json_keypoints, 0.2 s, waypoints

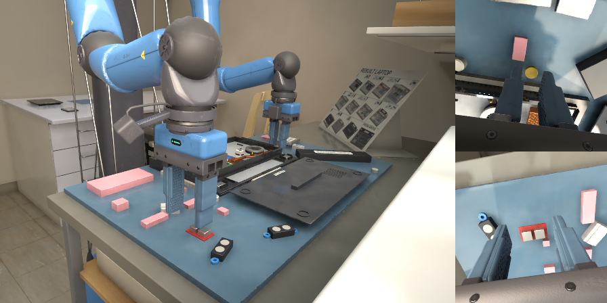R 582 -301 60, 0 0 -100, -100 -4 0, 50. L 426 194 39, 0 0 -100, 100 1 0, 22. Base. Camera 879 -573 277, -62 73 -30, 75 66 5
{"right": {"points": [581.9, -300.9, 180.1, 616.6, -299.2, 60.0, 546.9, -302.3, 60.1]}, "left": {"points": [426.4, 193.8, 159.2, 446.9, 193.8, 39.2, 405.1, 193.4, 39.3]}, "base": [0.0, 0.0, 0.000]}

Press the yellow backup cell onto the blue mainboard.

{"right": {"points": [581.9, -300.9, 180.0, 616.6, -299.2, 59.9, 546.9, -302.3, 60.0]}, "left": {"points": [426.2, 194.0, 146.5, 447.1, 193.9, 26.5, 405.3, 193.5, 26.6]}, "base": [-0.1, 0.1, 0.000]}
